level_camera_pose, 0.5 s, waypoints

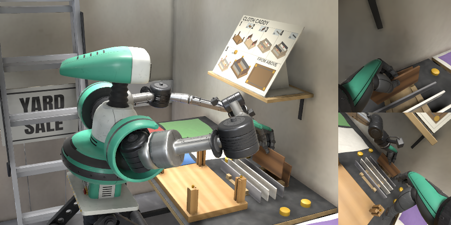R 295 617 1377, 0 100 0, 76 0 65, 96, tips 15 -12 123, 21 106 124, 4 106 125, -13 107 122, -28 104 102. L 435 717 1553, 23 89 -39, -93 9 -34, 0, tips 17 -40 124, 22 -56 126, 4 -53 125, -13 -51 121, -26 -50 109. Base. Camera 1660, 1 34 94, 100 -2 0
R574654594500600500576500565096t500500500i500500500m500500500r500500500l500500500 L609679638523589461407509466000t500500500i500500500m500500500r500500500l500500500 B500500500

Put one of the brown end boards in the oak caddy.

L567653644503588453402511514000t501463479i497525488m501509495r501504498
